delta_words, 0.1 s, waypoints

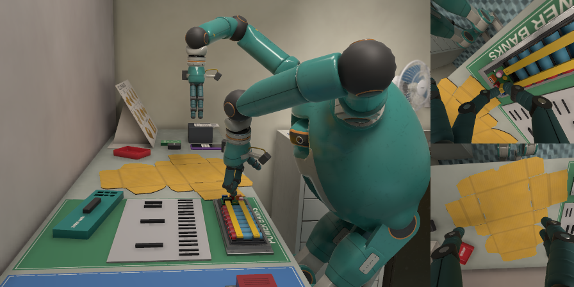R -61 175 1286, 0 100 0, 10 0 -99, 126, tips 0 -75 146, 12 74 147, -12 74 147. L 61 327 943, 1 95 30, -52 27 -81, 50, tips 0 10 145, 12 -105 127, -12 -10 147. Base. Camera 386, 1 22 98, 100 -3 0

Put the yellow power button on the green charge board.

R right 0 L left 1 away 1 tipaway 0 close 15t500493497i500499499m500509496 B499501500
